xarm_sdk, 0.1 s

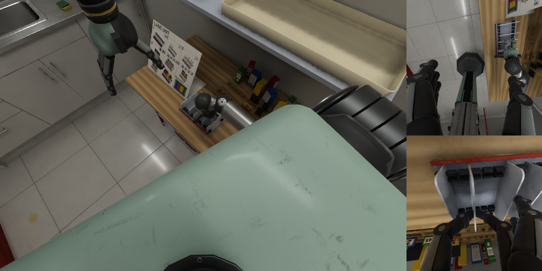R 477 -302 76, 18 -29 -94, 96 27 10, 0, tips 0 -8 145, 23 79 145, 0 7 146, -23 79 145. L 484 -39 503, 0 0 -100, 0 -100 0, 126, tips 0 76 145, 23 -74 147, 0 -74 147, -23 -74 147. Base. Head -31 66. Camera 106 -32 820, 35 -21 -91, -52 -86 0
right.set_servo_cartesian([476.9, -302.4, 76.4, 173.9, 19.2, 103.9])
right.set_gripper_position(0)
right.move_thumb(0.0, -8.4, 144.6)
right.move_index(23.0, 78.8, 144.7)
right.move_middle(0.0, 7.0, 146.1)
right.move_ring(-23.0, 78.6, 144.8)
left.set_servo_cartesian([484.3, -39.1, 502.9, -179.9, 0.1, 0.0])
left.set_gripper_position(850)
left.move_thumb(0.0, 75.7, 144.9)
left.move_index(23.0, -74.0, 146.6)
left.move_middle(0.0, -74.0, 146.6)
left.move_ring(-23.0, -74.0, 146.6)
base.move(0.0, 0.0, 0.0)
head.move(-31.1, 66.0)

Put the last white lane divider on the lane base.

right.set_servo_cartesian([477.0, -302.1, 71.2, 173.9, 19.2, 103.9])
right.move_thumb(0.0, 1.4, 140.1)
right.move_index(23.0, 79.0, 144.7)
right.move_middle(0.0, -7.9, 139.0)
right.move_ring(-23.0, 78.8, 144.8)
left.set_servo_cartesian([484.4, -39.2, 502.9, -179.9, 0.1, 0.0])
base.move(0.1, 0.2, 0.0)
